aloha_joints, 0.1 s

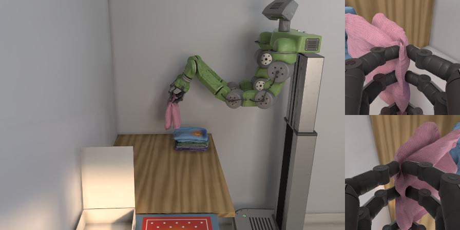R joints 0 6 58 69 140 125 -44, 646 -189 333, 53 8 -84, -85 0 -53, 0, tips 18 -9 144, 18 6 143, -18 9 143, -18 -9 144. L joints -29 21 47 59 31 -118 -117, 646 -77 333, 53 -11 -84, 85 -1 53, 2, tips 20 9 144, 18 -9 144, -18 -10 144, -18 9 144. Torso joints 788. Base. Camera 534 1843 910, 6 -94 -33, -100 -6 -1
[-0.501, 0.375, 0.816, 1.033, 0.543, -2.058, -2.045, 0.01, 0.020, 0.009, 0.144, 0.018, -0.009, 0.144, -0.018, -0.010, 0.144, -0.018, 0.009, 0.144, 0.004, 0.110, 1.005, 1.205, 2.447, 2.189, -0.767, 0.00, 0.018, -0.009, 0.144, 0.018, 0.006, 0.143, -0.018, 0.009, 0.143, -0.018, -0.009, 0.144, 0.788, 0.000, 0.000, 0.000]

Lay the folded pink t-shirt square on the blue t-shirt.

[-0.502, 0.375, 0.817, 1.034, 0.544, -2.058, -2.046, 0.00, 0.019, -0.010, 0.133, 0.018, 0.021, 0.126, -0.018, 0.021, 0.125, -0.018, -0.022, 0.126, 0.005, 0.109, 1.006, 1.206, 2.446, 2.190, -0.766, 0.00, 0.019, 0.011, 0.133, 0.018, -0.022, 0.126, -0.018, -0.021, 0.126, -0.018, 0.022, 0.125, 0.788, 0.001, 0.001, 0.001]
